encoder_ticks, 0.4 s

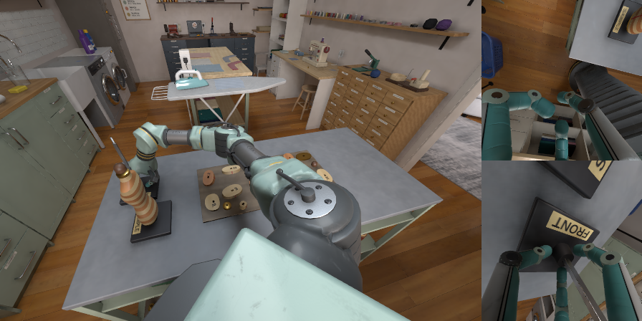R joints 68 40 -71 69 -120 75 140, 660 -262 45, 31 30 -90, 65 62 44, 40, tips 0 -26 146, 25 15 146, -25 14 147. L joints 113 29 -92 89 -112 123 -71, 510 143 324, 0 0 -100, 0 -100 0, 9, tips 0 0 146, 17 -9 108, -16 -9 108. Torso joints 415. Base. Head -59 42. Camera 70 -72 597, 38 -63 -67, -85 -52 0
2821,2506,1243,2836,687,2899,3639,40,0,-26,146,25,15,146,-25,14,147,3335,2380,996,3062,768,3445,1237,9,0,0,146,17,-9,108,-16,-9,108,415,0,0,2048,1379,2527

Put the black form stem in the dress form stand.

2832,2527,1243,2866,686,2916,3646,45,0,-34,148,25,15,147,-25,15,147,3335,2380,996,3063,768,3445,1237,10,0,0,146,17,-10,108,-16,-9,108,415,0,0,2048,1380,2527
